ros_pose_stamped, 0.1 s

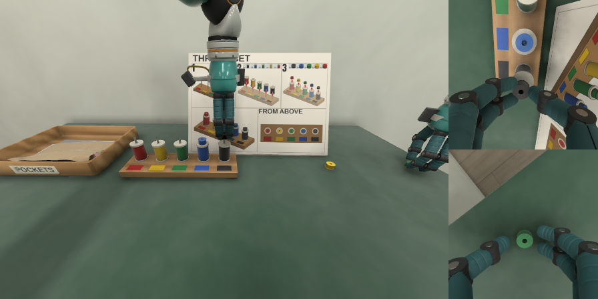R 548 -488 22, 1 1 -100, -87 50 -1, 33, tips 0 -25 145, 12 25 146, -12 25 146. L 529 22 104, -2 -2 -100, 100 4 -2, 11, tips 0 14 145, 12 -15 146, -12 -13 147. Base. Head 3 32. Camera 198 5 258, 85 5 -53, 5 -100 0
right_pose: {position: {x: 0.5481, y: -0.4878, z: 0.0225}, orientation: {x: -0.502, y: 0.865, z: 0.000, w: 0.007}}
right_gripper: {position: 0.0329}
right_thumb: {thumb_x: 0.0000, thumb_y: -0.0253, thumb_z: 0.1451}
right_index: {index_x: 0.0115, index_y: 0.0247, index_z: 0.1463}
right_middle: {middle_x: -0.0115, middle_y: 0.0247, middle_z: 0.1463}
left_pose: {position: {x: 0.5288, y: 0.0217, z: 0.1040}, orientation: {x: 0.693, y: 0.720, z: -0.014, w: 0.001}}
left_gripper: {position: 0.0112}
left_thumb: {thumb_x: 0.0000, thumb_y: 0.0142, thumb_z: 0.1455}
left_index: {index_x: 0.0115, index_y: -0.0149, index_z: 0.1462}
left_middle: {middle_x: -0.0115, middle_y: -0.0134, middle_z: 0.1469}
base: {forward: 0.0000, left: 0.0000, turn_left: 0.000}
head: {pan: 0.054, tilt: 0.560}

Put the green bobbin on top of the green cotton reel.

right_pose: {position: {x: 0.5487, y: -0.4874, z: 0.0175}, orientation: {x: -0.501, y: 0.865, z: 0.001, w: 0.007}}
right_gripper: {position: 0.0311}
right_thumb: {thumb_x: 0.0000, thumb_y: -0.0242, thumb_z: 0.1448}
right_index: {index_x: 0.0115, index_y: 0.0238, index_z: 0.1460}
right_middle: {middle_x: -0.0115, middle_y: 0.0232, middle_z: 0.1461}
left_pose: {position: {x: 0.5287, y: 0.0215, z: 0.1000}, orientation: {x: 0.693, y: 0.721, z: -0.014, w: 0.001}}
left_gripper: {position: 0.0000}
left_thumb: {thumb_x: 0.0000, thumb_y: 0.0070, thumb_z: 0.1425}
left_index: {index_x: 0.0115, index_y: -0.0089, index_z: 0.1437}
left_middle: {middle_x: -0.0115, middle_y: -0.0080, middle_z: 0.1452}
base: {forward: 0.0000, left: 0.0002, turn_left: 0.000}
